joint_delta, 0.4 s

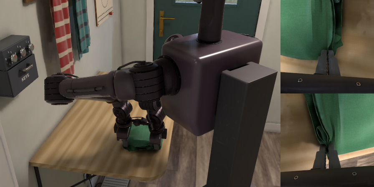R joints 83 -13 -124 102 -75 -19 162, 285 14 28, 20 -19 -96, 69 -67 28, 5. L joints 76 42 -112 111 -53 -25 19, 382 119 26, 12 -12 -99, -71 69 -17, 2. Torso joints 814. Base. Camera -540 665 861, 73 -50 -47, -56 -83 0

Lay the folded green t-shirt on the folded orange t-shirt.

R500501499499502500498497 L504492507497490506508501 B500500500
